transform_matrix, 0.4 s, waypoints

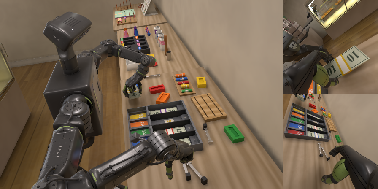R 353 -342 183, 0 0 -100, 63 78 0, 77, tips 15 1 124, 24 92 126, 6 93 125, -10 41 66, -22 39 59. L 251 329 84, 0 0 -100, 100 8 0, 59, tips 15 -9 125, 24 -83 126, 6 -83 125, -10 -42 56, -22 -41 51. Base. Camera 249 -911 847, 3 85 -53, 99 -12 -12
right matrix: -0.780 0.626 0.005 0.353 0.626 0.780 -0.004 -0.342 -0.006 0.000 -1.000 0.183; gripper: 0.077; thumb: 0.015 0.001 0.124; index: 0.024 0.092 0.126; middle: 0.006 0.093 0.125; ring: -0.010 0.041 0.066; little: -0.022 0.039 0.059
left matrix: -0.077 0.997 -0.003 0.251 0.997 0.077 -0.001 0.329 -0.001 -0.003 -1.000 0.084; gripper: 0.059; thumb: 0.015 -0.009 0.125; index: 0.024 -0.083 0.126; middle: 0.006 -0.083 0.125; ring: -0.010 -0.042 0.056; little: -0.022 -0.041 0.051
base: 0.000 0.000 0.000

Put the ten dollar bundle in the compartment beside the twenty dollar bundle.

right matrix: -0.780 0.626 0.005 0.353 0.626 0.780 -0.003 -0.342 -0.006 0.000 -1.000 0.183; gripper: 0.076; little: -0.021 0.039 0.059
left matrix: -0.467 0.883 0.048 0.301 0.877 0.470 -0.097 0.266 -0.108 -0.003 -0.994 0.099; gripper: 0.044; thumb: 0.020 -0.060 0.109; index: 0.022 -0.056 0.121; middle: 0.005 -0.059 0.118; ring: -0.011 -0.042 0.056; little: -0.021 -0.041 0.051
